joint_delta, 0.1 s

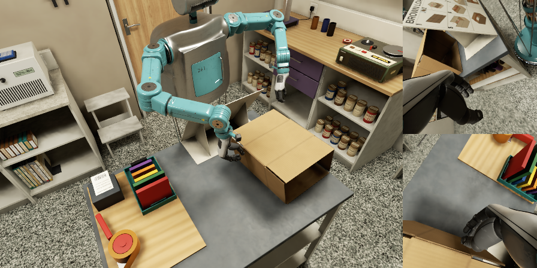R joints 91 42 -95 75 95 -74 148, 577 -238 197, 33 66 -67, -30 -60 -74, 8, tips 15 35 124, 22 58 125, 4 58 125. L joints 62 79 -85 121 65 -42 -29, 390 326 103, 24 31 -92, -35 91 22, 44, tips 15 -18 124, 21 -76 125, 4 -77 125. Torso joints 412. Base. Camera 1026 -753 972, -58 43 -69, 65 76 -7

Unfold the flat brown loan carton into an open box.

R497506502511498506476502t500498500i500503500m500502500 L499498499499501504492498t500498500i500502500m500502500 B500500500
